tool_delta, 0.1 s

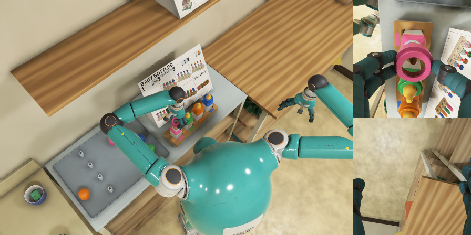R 573 1171 693, 0 100 1, -88 0 48, 126, tips 0 -75 146, 12 74 147, -12 74 147. L 19 1277 702, 1 100 -1, -70 1 71, 43, tips 0 33 145, 12 -27 146, -12 -27 146. Base. Camera 1453, 1 87 49, 100 -2 0

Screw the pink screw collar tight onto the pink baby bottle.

R500500500 L500500524500500500485t500473492i500522493m500523493 B500500500
